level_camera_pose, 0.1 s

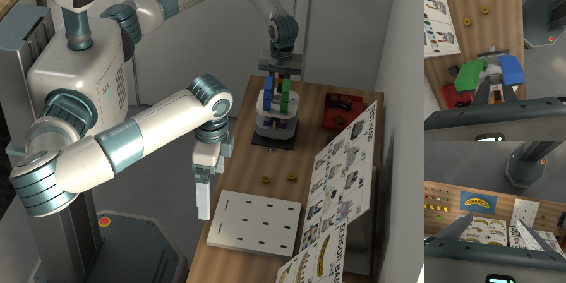R -13 1021 936, 0 100 0, 22 0 98, 128. L 196 1288 1573, 0 100 0, -97 0 23, 29. Base. Camera 1435, -1 68 73, 100 1 0
R497755484500600500522500598128 L549822643500600500403500523029 B500500500

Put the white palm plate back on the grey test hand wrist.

L549822643500600500403500523000
